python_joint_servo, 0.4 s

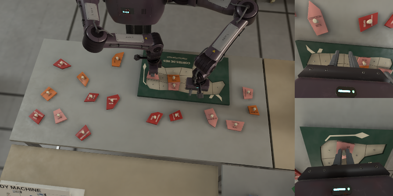R joints 89 -11 -112 100 -69 -4 106, 283 103 42, 0 0 -100, -100 -6 0, 12. L joints 101 66 -118 109 -72 -2 -51, 422 325 84, 0 0 -100, -6 -100 0, 30. Torso joints 742. Base. Camera 1085 99 1345, -44 -1 -90, -5 100 1
right.servo_j([1.557, -0.185, -1.951, 1.737, -1.199, -0.078, 1.850])
right.gripper.move(0.012)
left.servo_j([1.759, 1.157, -2.052, 1.910, -1.255, -0.031, -0.898])
left.gripper.move(0.030)
torso.move(0.742)
base.move(0.000, 0.000, 0.000)

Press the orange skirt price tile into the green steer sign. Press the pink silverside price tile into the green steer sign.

right.servo_j([1.533, -0.193, -1.977, 1.714, -1.179, -0.096, 1.834])
right.gripper.move(0.000)
left.servo_j([1.759, 1.157, -2.052, 1.909, -1.255, -0.031, -0.899])
